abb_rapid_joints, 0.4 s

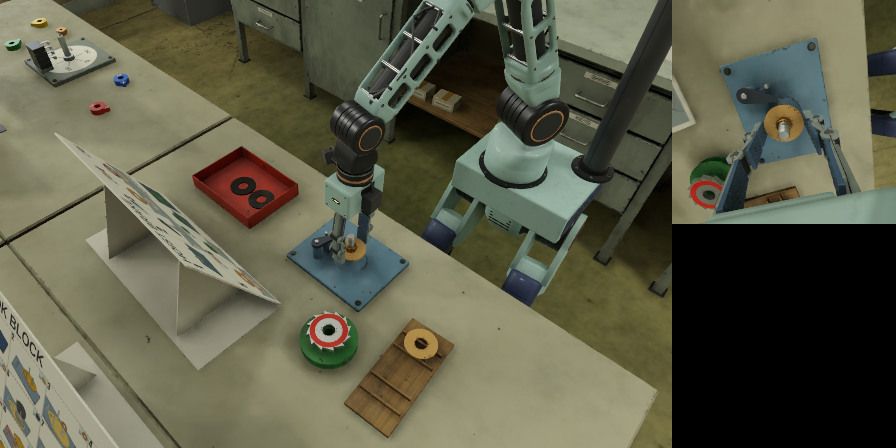R joints 27 18 12 115 -5 47 -102, 436 -120 66, 0 0 -100, -100 0 0, 59. Torso joints 300. Base. Camera 933 298 835, -49 -46 -74, -68 73 0
MoveAbsJ [26.9,17.9,12.2,115.0,-5.3,47.2,-101.7], vmax, fine, tool0;
g_MoveTo 58.8;
Set_torso [299.8];
Set_base [0.0,0.0,0.0];

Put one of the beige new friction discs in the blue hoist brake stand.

g_MoveTo 69.0;
Set_base [-0.1,0.0,0.0];
